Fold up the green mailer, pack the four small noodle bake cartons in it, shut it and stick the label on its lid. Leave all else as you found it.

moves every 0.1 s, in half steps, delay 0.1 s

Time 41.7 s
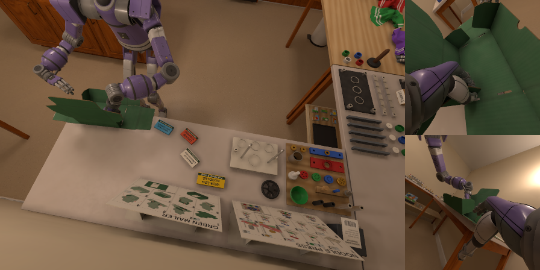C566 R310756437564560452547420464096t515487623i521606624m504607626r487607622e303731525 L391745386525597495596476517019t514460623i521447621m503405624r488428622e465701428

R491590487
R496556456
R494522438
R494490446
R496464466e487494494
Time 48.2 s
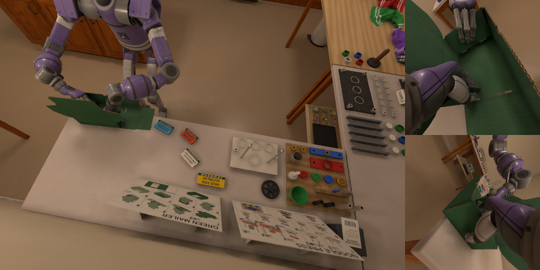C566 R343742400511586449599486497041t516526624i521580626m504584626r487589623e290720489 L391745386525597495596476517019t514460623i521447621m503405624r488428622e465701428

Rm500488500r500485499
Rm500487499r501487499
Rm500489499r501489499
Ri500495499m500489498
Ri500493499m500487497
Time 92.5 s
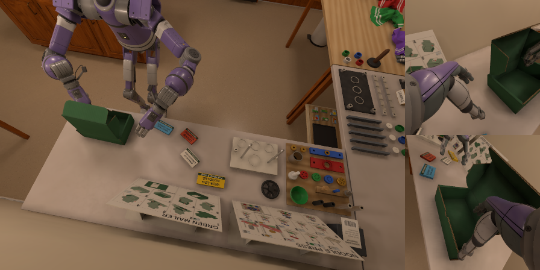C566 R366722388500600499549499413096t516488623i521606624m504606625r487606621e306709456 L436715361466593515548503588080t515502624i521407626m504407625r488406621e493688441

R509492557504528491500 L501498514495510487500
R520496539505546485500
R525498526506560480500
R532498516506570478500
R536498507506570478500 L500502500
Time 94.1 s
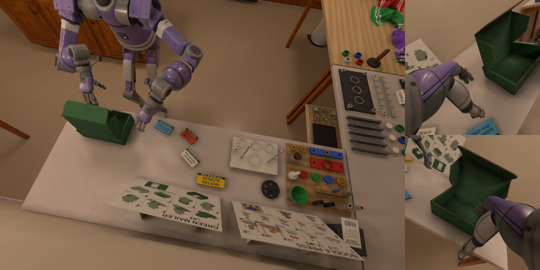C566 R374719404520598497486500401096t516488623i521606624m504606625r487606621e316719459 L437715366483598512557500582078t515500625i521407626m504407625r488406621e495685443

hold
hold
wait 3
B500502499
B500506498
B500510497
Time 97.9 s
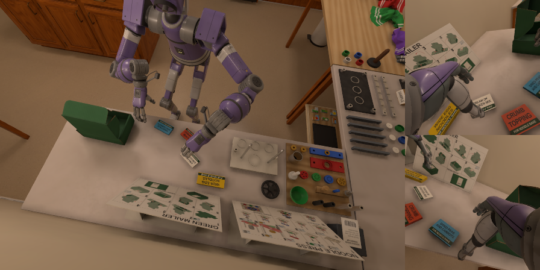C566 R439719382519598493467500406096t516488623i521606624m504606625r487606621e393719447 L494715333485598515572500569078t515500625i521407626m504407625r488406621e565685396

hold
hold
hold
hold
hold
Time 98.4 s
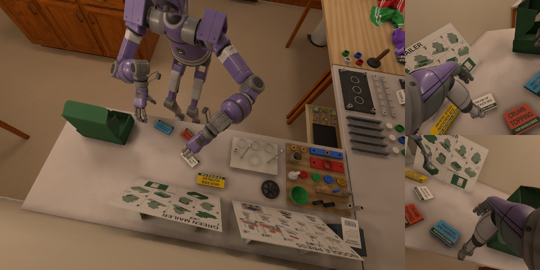C566 R440719381519598493467500406096t516488623i521606624m504606625r487606621e394719447 L495715332486598515572500569078t515500625i521407626m504407625r488406621e567685395

hold
hold
hold
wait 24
R557508479495520497500t499510501i500492501m500495500r500494500e540496466 L528518464498468502500
R614516458489540496500m500489500r500488500e568474428 L555538428496438503500
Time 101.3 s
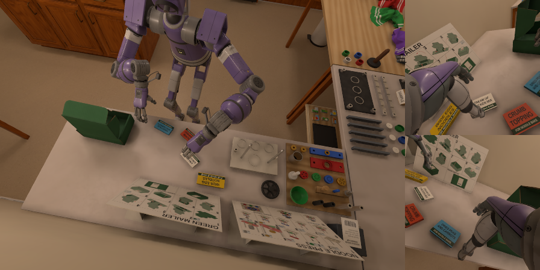C566 R440719381519598493467500406096t516488623i521606624m504606625r487606621e394719447 L495715332486598515572500569078t515500625i521407626m504407625r488406621e567685395

R637522449487546496500i500493501m500488500e581460415 L574552408497426505500
R627524451487542496500t500505500i500494500m500495500e595466431 L574554406497430505500
R610528458491532496500t500505501i500497501e593470445 L564554412496448503500
R599528463493524497500t501515501i500492501m500497500e580462452 L556550422496468501500
R589530464495516497500t500503500i500499500m500499500e567456458 L547546436498484500500
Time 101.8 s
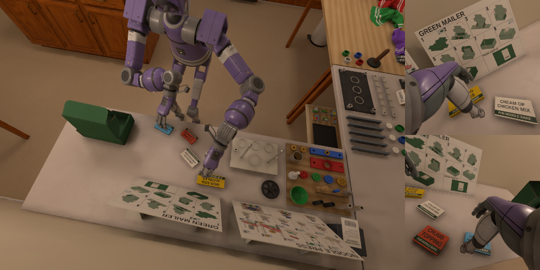C566 R470725369518596478437494423080t515500624i521595626m504595625r487595621e416711429 L511726310477597503526503597078t515500625i521407626m504407625r488406621e567688396

R579532468496508499500t500509500i500495500m500497500e559458466 L535538450
R561532476498502498500t500493499i500502499m500499500e542468478 L523524469
R544530483m500499500e532476486 L513514481
R530522488m500501500e520482490 L506506491
R517514493e511488494
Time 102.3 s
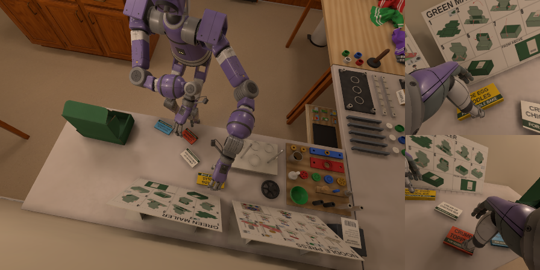C566 R489733362516595474431492428074t515504624i521592625m504593625r487595621e430702421 L519735299477597501519504598078t515500625i521407626m504407625r488406621e560691393

R508508498e506494497
hold
R500500500
hold
hold
hold
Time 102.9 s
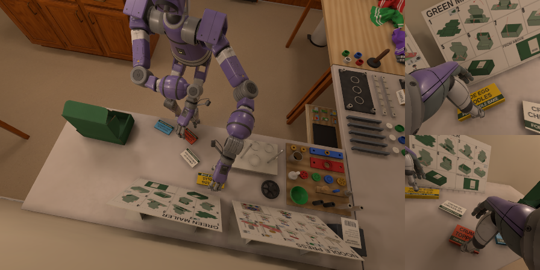C566 R491735361517595474431493428077t515501624i521593625m504594625r487595621e432700421 L519735299477597500519504598078t515500625i521407626m504407625r488406621e560691393

R500534498500502500500e500504502 L502534498
R497564496e503516507 L503566495
R497568496500502500500e504522511 L502570498
R500546500e504518509 L502546498
R500522502 L502522502
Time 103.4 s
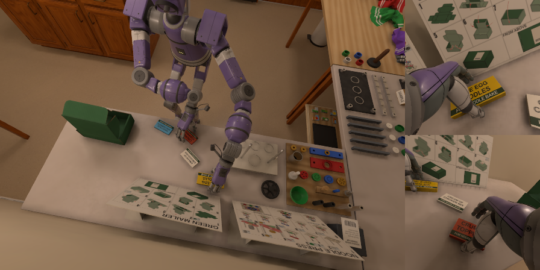C566 R491746360516595474430492429077t515501624i521593625m504594625r487595621e432703422 L520746298477597501519504598078t515500625i521407626m504407625r488406621e557694393

hold
L500500500
hold
Rt499505500i500497500m500497500r500496500 Lt500498500i500501500m500503500r500503500
Rt500510500i500491500m500492500r500491500 Lt500493500i500507500m500508500r500509500
R500502500t500514500i500487500m500488500r500487500 Lt500489500i500511500m500512500r500512500
Rt500513500i500488500m500488500r500487500 Lt500489500i500510500m500512500r500512500
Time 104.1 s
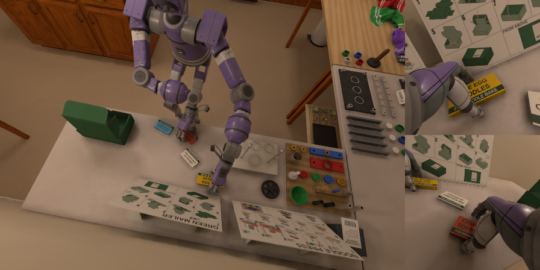C566 R491748360517595474430493429070t515505624i521589625m504590625r487591621e432704423 L520748298477597500519504598074t515498625i521409626m504410625r488410621e557696393

Rt500511500i500489500m500488500r500488500 Lt500489500i500511500m500510500r500506500
Rt499502500i500499500m500500499r500495500 L500502500t500491500i500505500m500505500r500505500
Rt500507500i500498500m500502500r500499500 Lt500502500i500501500m500499500r499500500
Rt500512499i500497500m500501500 Lt500497499i500501499m500501499r500501500
Rm500499500 Lt500492499i499504499m500503499
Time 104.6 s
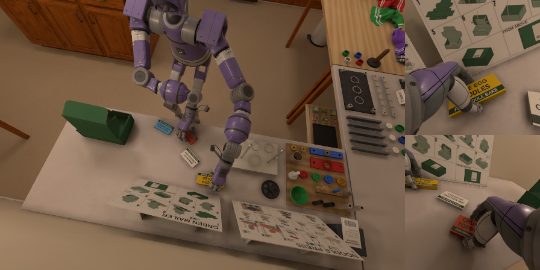C566 R491748361517595474430493429052t516513624i521579625m504581625r487579621e432704423 L520748298477597500519504598056t516490625i521420626m504420626r487420622e557696393

Rt499513498i500493499m500496499 Lt500488499i499506499m500504499r500502500
Ri500492499
Lt500488499i500507499m500505499
L500502500500498500500
Rm500497500
L500502500500500500500m500505500r500502500
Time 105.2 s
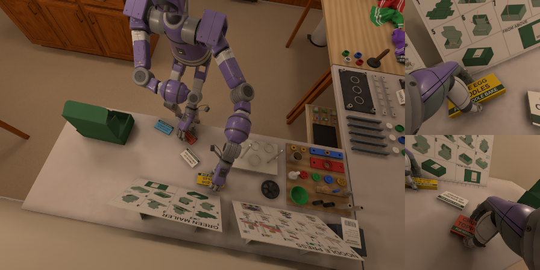C566 R491748361516595473430492429050t516515624i521579625m504580625r487580621e432704423 L520748298477597500519504598053t515489624i521421625m504421625r487421622e557696393

hold
hold
R500476500 L500478500
R498450500 L498456500
R488442502500496500500t499512499m500494499e479474488 L496448501
R473450507500492500500e456466484 L492460510
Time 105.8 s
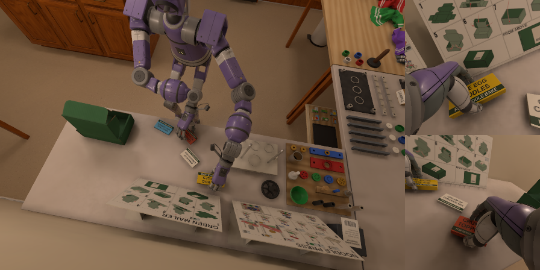C566 R491743360517595473430492429047t516516624i521575625m504581626r487581621e432702422 L520744298477597500519504598052t515489624i521421625m504422626r487421622e558694393

R446456517500484500500e417464490 L476468523
R419460526502474500500e385472504 L463474538
R392462533502466500500e352476527 L449476553
R373464539502464500500 L439480565
R354468545500460500500 L427482577
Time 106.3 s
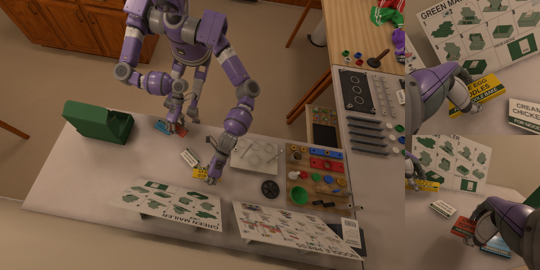C566 R475731366521595477443493418047t516516625i521575625m504581626r487581621e408695422 L513736305477597500518504598052t515489624i521421625m504422626r487421622e564692396

R344470547500460500500 L420482583
R342476547500464500500 L419484587
R350480543500470500500e374456638 L419484585
R353486539502478500500e399452640 L421486585
R360490533502488500500e429456628 L424488580
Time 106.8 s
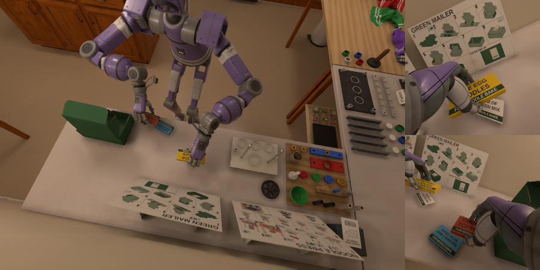C566 R436724378527595485473492404047t516516625i521575625m504581626r487581621e367687451 L493731327477597499518505598052t515489624i521421625m504422626r487421622e567693399

R366498526500494500500e453464613 L431488574
R367500516e466466598 L432488570
R374502500 L436488567
R380504482 L438490567e462516483
R394514455 L439490565500502500500e458514484
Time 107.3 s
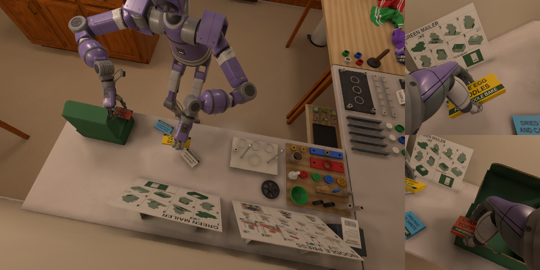C566 R401723383528595487479492403047t516516625i521575625m504581626r487581621e354678479 L474728347477597500518505598052t515489624i521421625m504422626r487421622e560699396

R406530437 L437490565t499488499i500506500r500502499e450518483
R435562447 L436492567502504500500
R464590470500502502500 L438492567
R488594490 L438492569
R500576498 L443492564500502500500
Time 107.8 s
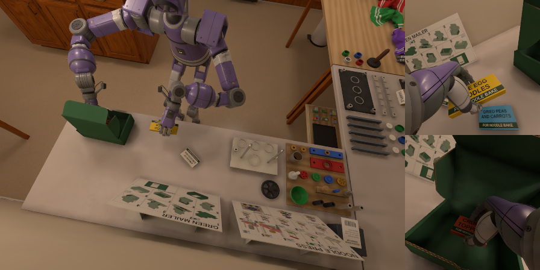C566 R380735372528595487479493403047t516516625i521575625m504581626r487581621e356681475 L458726364477597500520504598052t515489624i521421625m504422626r487422621e546704392

R502554502 L463496540
R500534502
R502516500 L500500500
hold
hold
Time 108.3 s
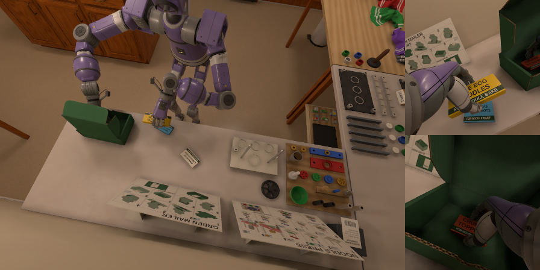C566 R380747371528595486478492403047t515516625i521575625m504581626r487580622e357686474 L450724373477597500521504598052t515489624i521421625m504422626r487422621e536707391

hold
Ri499498500m501495499r501497500
hold
L500500498
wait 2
R502506502t500506499i500499500m500497499r500499500
R502504502t500501500i500499500m500499500r500499500
R502502500t500499500i500501500m500501500r500501500
R502496500t500498500i500502500m500502500r500502500 L490498502
R502466502t500498500i500503500m500503500r500503500 L450496516e445502488
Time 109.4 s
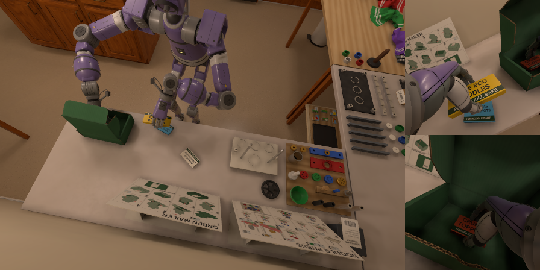C566 R380746371528595486478492403049t515514625i521575625m504581626r488581622e357686474 L450725373477597501521504598052t515489624i521421625m504422626r487422621e537707391

R500432502502498500500t500497500i500504500m500503500r500503500 L404494531e396504488
R492404512505498503500t500492500i500510501m500508500r500508500 L379492538e370502493
R483396530508500509500t500488500i500515501m500512500r500512500 L375492536e370496503
R472424565518500517500m500508500r500509500 L377496530e380474501
R452454591523500526500i500507500 L374498524e385462506
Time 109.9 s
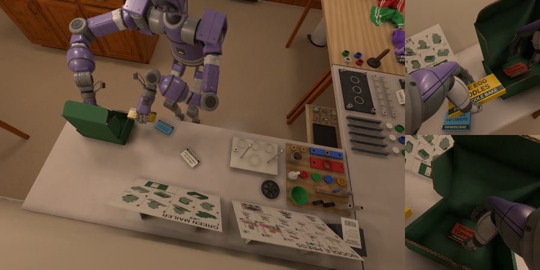C566 R378729374525596489479494402067t515506625i521586626m504590626r487590622e355678477 L427723379477597501521504598052t515489624i521421625m504422626r487422621e512707389

R426484590526498528500 L375500516e391466517
R402496572523498524500 L375500506e396458522
R386502551517500515500 L381506474e412432511
R379500529512500510500 L391516444e425414504
R381496486 L414544437e441432511
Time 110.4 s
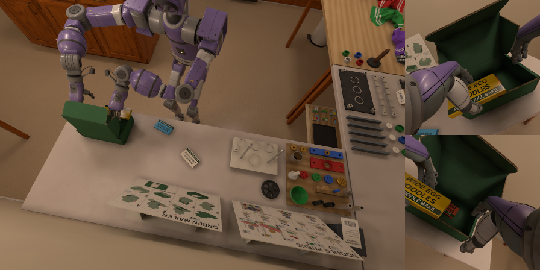C566 R357723395505600507479508403078t515500625i521593626m504594626r487594622e353671489 L394724382478598501521504598052t515489624i521421625m504422626r487422621e483694393

R390490450503500504500 L437568447e451462522
R434490454 L467580468e472500522
R478496480 L491576485e491524516
L502556498e500526510
L502534502
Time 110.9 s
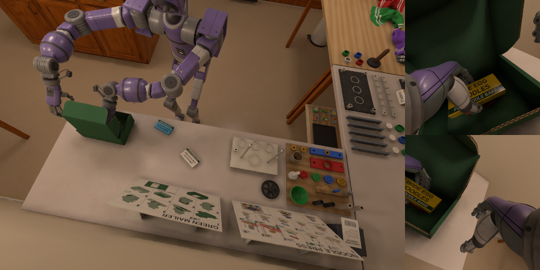C566 R335722389503599511479511403078t515500625i521593626m504594626r487594622e353671480 L380740371478597501521504598052t515489624i521421625m504422626r487422621e472687397

L500514500
R500502500
hold
hold
L502502500
L502506500
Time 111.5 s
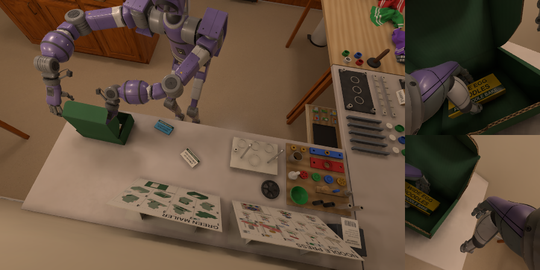C566 R335722389502599510479511403078t515500625i521593626m504594626r487594622e353671480 L380744371477597501521504598052t515489624i521421625m504422626r487422621e472690398

L500510500
L500500500
hold
hold
hold
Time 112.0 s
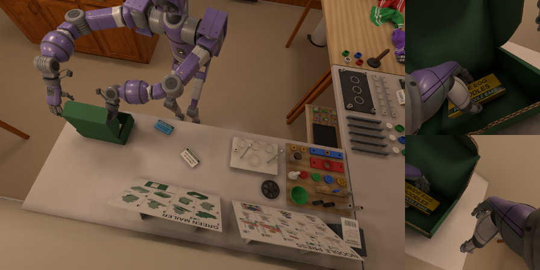C566 R335722389502599510479511403078t515500625i521593626m504594626r487594622e353671480 L380744371477597501521504598052t515489624i521421625m504422626r487422621e472690398

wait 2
L500498500t500492500i500504500m500504499r500501500
L500496500t500498500i500501500m500501500r500501500
L500494498t500501500i500499500m500499500r500499500
L500488500t500501500i500498500m500498500r500498500
L500458500t500501500i500498500m500498500r500497500
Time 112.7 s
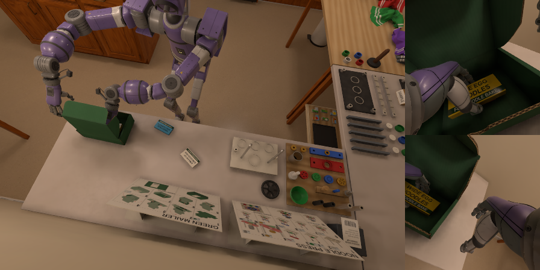C566 R335722389502599510479511403078t515500625i521593626m504594626r487594622e353671480 L380743371477597501521504598055t515491624i521420625m504421626r487421621e472689398

R507500507 L505426503t500502500i500497500m500497500r500497500
R540506539 L527410523t500505500i500493500m500492500r500493500e528462466
R578510568 L556416548t500510500i500488500m500488500r500488500e550462454
R603508549500500498500 L591444560t500507500m500490500r500489500e573474447
R610502509497500496500 L617476555e592492448
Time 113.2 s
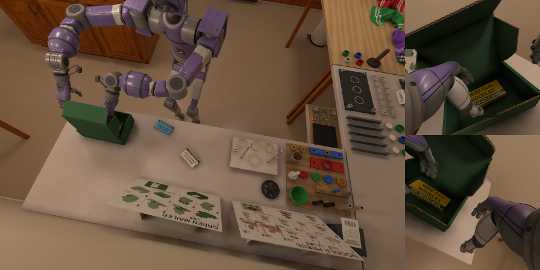C566 R346723398502599510479510403078t515500625i521593626m504594626r487594622e353670489 L388725378476597500521505598073t515498625i521410626m504410626r487410621e478682391

R616502480497500493500 L634496527e609506452
R627502471496500491500 L642502499e626508457
R633500472494500489500 L642502477502504498500e638504467
R634500474494500489500 L639504461502510498500e652496477
R627500473491500487500 L631506440502518498500e666490492
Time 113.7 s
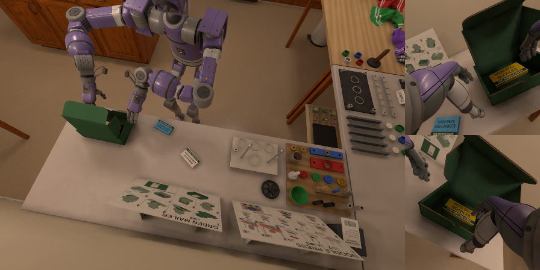C566 R378723393508599506479507403078t515500625i521593626m504594626r487594622e353672486 L422723380476597500523505597078t515500624i521407626m504407626r487406621e507682380

R627502471491502485500 L629508420502528498500e677482511
R625500472491502483500 L626508402502538500500e673472530
R625500474489500486500 L622510393502544500500
R621500474490504490500 L612510393502544500500
R623506474491508494500 L607510392500544500500
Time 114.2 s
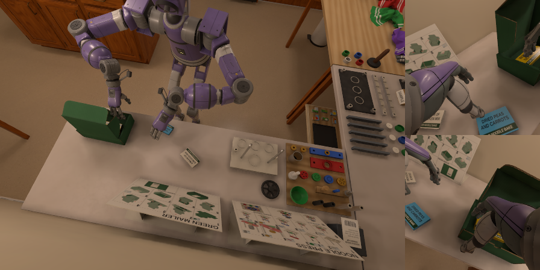C566 R412723385520598497479501402078t515500625i521593626m504594626r487594622e356677470 L455725357479597508551503586078t515500624i521407626m504407626r487406621e550677384

R625514470494524499500e563538384 L602512397498540502500
R626524467494542501500e591542368 L598514406498534502500
R618530469494542501500e605544378 L593518423498526500500
R603534474496530501500e600540407 L585520443498516500500
R580536480498516500500 L572528462500508498500
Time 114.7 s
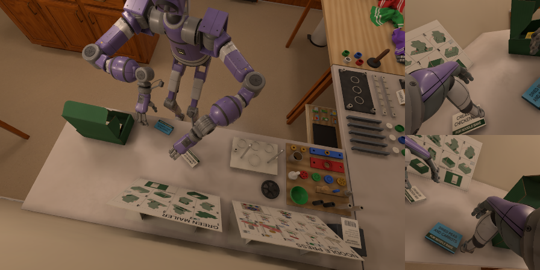C566 R443729377518597486454496412078t515500625i521593626m504594626r487594622e375688441 L481729333481597514574505567078t515500624i521407626m504407626r487406621e564674391

R554530485 L553530478
R531526492 L534528487
R519518494 L521520492
R510508498 L509510496
L504502499
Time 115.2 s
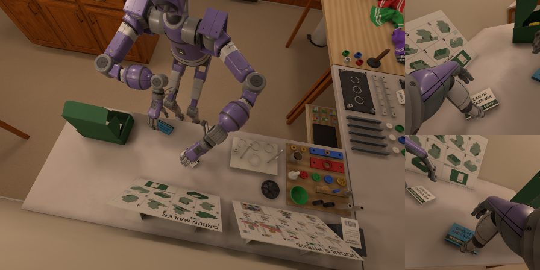C566 R455735374518597485450496414078t515500625i521593626m504594626r487594622e388694432 L492735328482597514575504566078t515500624i521407626m504407626r487406621e566677393

R500500500
hold
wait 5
R500534500500502500500 L500534502
R502566498500504500500e510528508 L500564502500498500500
R502570500e510528508 L500570500
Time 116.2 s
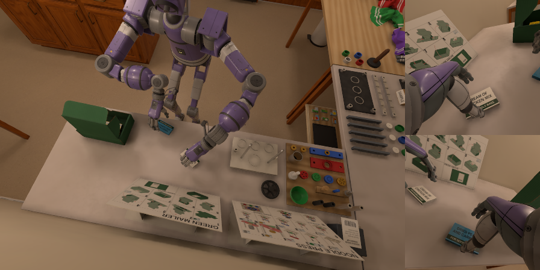C566 R455737374518597485449496414078t515500625i521593626m504594626r487594622e389695432 L493737328482597514575504566078t515500624i521407626m504407626r487406621e566678393

R500546498 L500546498
R498522500 L500524500
hold
R500500500
hold
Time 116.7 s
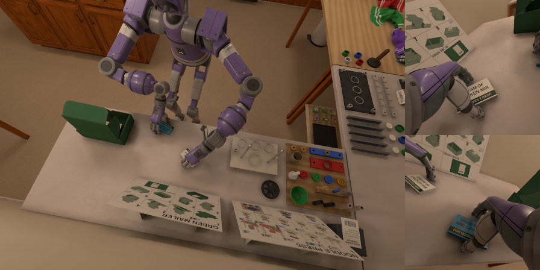C566 R455748374517597485448496414078t515500625i521593626m504594626r487594622e390700434 L493748328482597514575504566078t515500624i521407626m504407626r487406621e564683393

Rt500502500i500499500m500498500r500498500 Lt500497500i500502500m500502500r500504500
Rt500507500i500493500m500492500r500492500 Lt500492500i500508500m500508500r500510500
Rt500511500i500490500m500488500r500489500 Lt500488500i500511500m500511500r500513500
Rt500511500i500490500m500488500r500489500 Lt500488500i500511500m500512500r500513500
Rt500510500i500490500m500488500r500488500 Lt500489500i500511500m500512500r500505500
Rt500509500i500491500m500494500r500495500 Lt500499500i500501500m500501500r500504500
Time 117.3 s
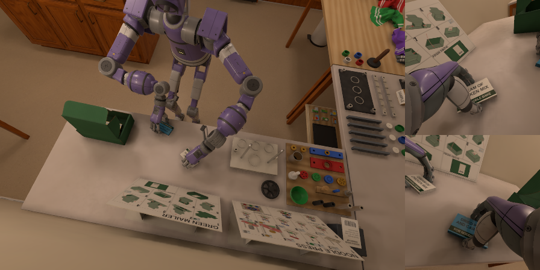C566 R455748374517597485448496414056t515511625i521582626m504581626r488582622e390700434 L492748328482597514575504566055t515488624i521419626m504419626r487420621e564683393

Rt499497500i500495500m500500499r500495500 Lt500496500i500501500m500499500r501501500
Rt499501499i500499499m500499499r500499500 Lt500490499i500502499m500499499
Rt500507499i500498499m500497499 L500502500i500504499m500502499r500501500
R500502500t501514498i500496499m500496499r500499499 Lt500488499i500507499m500505499r500502500
Rt501513499 Li500508500m500506499
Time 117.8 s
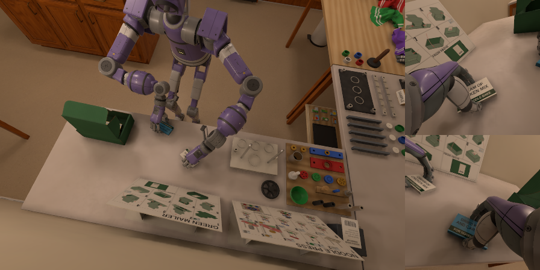C566 R455748374517597485448496414053t515511624i521578625m504578625r487578622e390700434 L493748328482597514575504566052t515487624i521420625m504420625r487420621e564683393

Rt500513499i500493499m500494499
L500502500
Lr500502500
Ri500494500
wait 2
R500474500 L500486502
R496446501 L500470502
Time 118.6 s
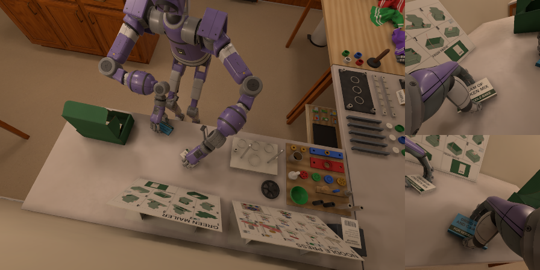C566 R455748374517597485448496414051t516512624i521578625m504578625r487578621e390700434 L493748328482597514575504566051t515487625i521421626m504421625r487421621e564683393

R478430504500492500500e470460502 L500462498e508478500
R451430511500482502500e439450524 L500464498
R408428518500470500500e398438564 L498468500
R374434524500462500500e376434606 L495474505
R355446530500464500500e381436631 L492478510500496500500
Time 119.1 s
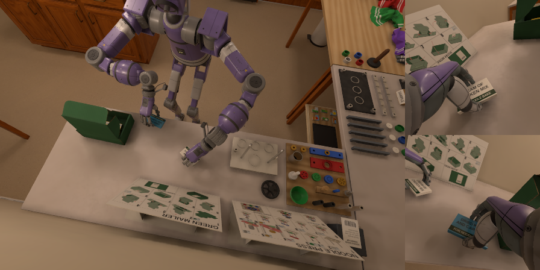C566 R441730377519597487462495407051t516512624i521578626m504578625r487578621e378690439 L493739329482597514575504566051t515487625i521421626m504421625r487421621e565678393

R355462530502472500500e408446636 L487476515500494500500
R356478526502484500500e433458629 L483476518500492500500
R361492517500494500500e456468610 L478478521500492502500
R370502503 L475482527500490500500
R377506483 L471478530500488500500
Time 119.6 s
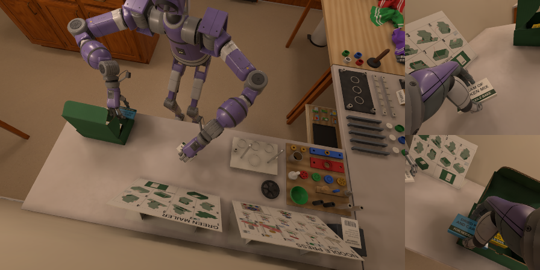C566 R404723383521597491479496402051t516512624i521578626m504578625r487578621e356677471 L488734333481597513570504571051t515487625i521421626m504421625r487421621e567676394

R388516457 L468480535500486500500
R402532437 L463482540500484500500t500488499m501503500r500502500
R433562448 L457484543500482500500
R466584472e510526478 L454484546502482502500
R488574490 L449484553502480502500
